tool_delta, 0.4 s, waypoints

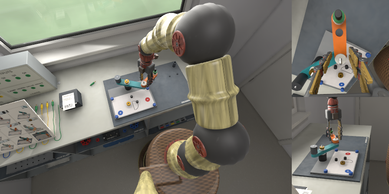R -1 744 483, -3 100 -5, 75 -1 -67, 53. Camera 875, 0 90 44, 100 0 0

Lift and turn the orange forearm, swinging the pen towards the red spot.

R499500507501500500474
